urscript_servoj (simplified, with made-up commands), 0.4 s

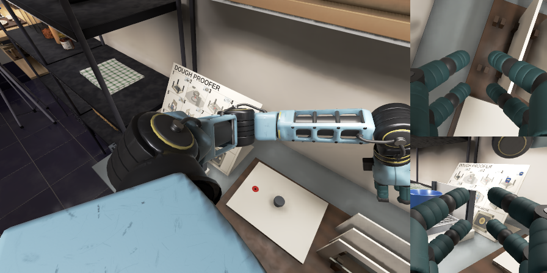R joints -18 21 -68 103 -14 29 88, 149 171 168, 27 92 29, 94 -31 13, 16, tips 18 -16 131, 19 16 131, -19 16 131, -19 -16 131. L joints 51 31 -46 93 -123 80 -91, 586 105 212, 36 -34 -87, -69 -73 0, 16, tips 19 16 131, 19 -16 131, -19 -16 131, -19 16 131. Torso joints 866. Base. Head 69 49. Camera 81 74 663, 24 62 -75, 93 -36 0
right: servoj([-0.3106, 0.3628, -1.1862, 1.7980, -0.2518, 0.5123, 1.5290])
right: rq_move(219)
right: set_thumb([0.018, -0.016, 0.131])
right: set_index([0.019, 0.016, 0.131])
right: set_middle([-0.019, 0.016, 0.131])
right: set_ring([-0.019, -0.016, 0.131])
left: servoj([0.8926, 0.5433, -0.7980, 1.6195, -2.1516, 1.3895, -1.5870])
left: rq_move(219)
left: set_thumb([0.019, 0.016, 0.131])
left: set_index([0.019, -0.016, 0.131])
left: set_middle([-0.019, -0.016, 0.131])
left: set_ring([-0.019, 0.016, 0.131])
set_torso([0.866])
set_base([0.000, 0.000, 0.0000])
set_head([1.1995, 0.8492])

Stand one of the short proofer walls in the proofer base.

right: rq_move(218)
right: set_thumb([0.018, -0.016, 0.130])
right: set_index([0.019, 0.016, 0.130])
right: set_middle([-0.019, 0.016, 0.130])
right: set_ring([-0.019, -0.017, 0.130])
left: servoj([0.9219, 0.3701, -0.8811, 1.4766, -2.1017, 1.3537, -1.8368])
set_base([0.000, 0.000, 0.0001])
